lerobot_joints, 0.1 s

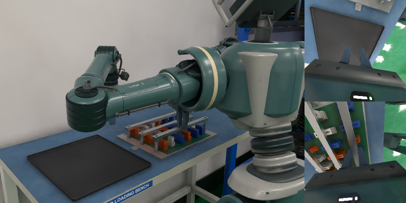R joints 97 -5 -101 106 -86 79 5, 277 97 72, 1 -2 -100, -97 -26 0, 18. L joints 115 103 -100 134 -84 104 -43, 261 398 151, 0 0 -100, -97 -26 0, 26. Torso joints 335. Base. Camera -597 690 483, 85 -45 -29, -46 -89 1
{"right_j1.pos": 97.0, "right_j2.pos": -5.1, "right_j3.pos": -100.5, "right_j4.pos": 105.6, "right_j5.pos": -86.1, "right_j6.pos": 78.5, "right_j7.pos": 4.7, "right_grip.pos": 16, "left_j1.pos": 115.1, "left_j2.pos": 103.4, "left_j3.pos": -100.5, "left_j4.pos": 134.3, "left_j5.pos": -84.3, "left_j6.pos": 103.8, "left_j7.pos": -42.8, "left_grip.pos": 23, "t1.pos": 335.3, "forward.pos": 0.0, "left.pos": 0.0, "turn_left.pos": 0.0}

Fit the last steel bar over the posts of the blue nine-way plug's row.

{"right_j1.pos": 96.5, "right_j2.pos": -5.3, "right_j3.pos": -101.3, "right_j4.pos": 105.5, "right_j5.pos": -86.8, "right_j6.pos": 78.1, "right_j7.pos": 5.0, "right_grip.pos": 0, "left_j1.pos": 115.1, "left_j2.pos": 103.4, "left_j3.pos": -100.5, "left_j4.pos": 134.3, "left_j5.pos": -84.4, "left_j6.pos": 103.8, "left_j7.pos": -42.8, "left_grip.pos": 23, "t1.pos": 335.4, "forward.pos": 0.0, "left.pos": 0.0, "turn_left.pos": 0.0}
